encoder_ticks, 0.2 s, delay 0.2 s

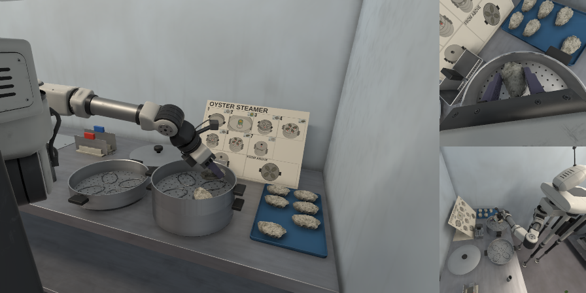R joints -54 96 94 132 116 52 -45, 694 -173 127, 47 -44 -76, -69 -72 -1, 48. Torso joints 623. Base. Camera 21 -374 483, 89 25 -37, 29 -95 6
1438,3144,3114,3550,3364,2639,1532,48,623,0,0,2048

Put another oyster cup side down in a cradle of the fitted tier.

1441,3110,3157,3549,3425,2632,1521,62,623,0,0,2048
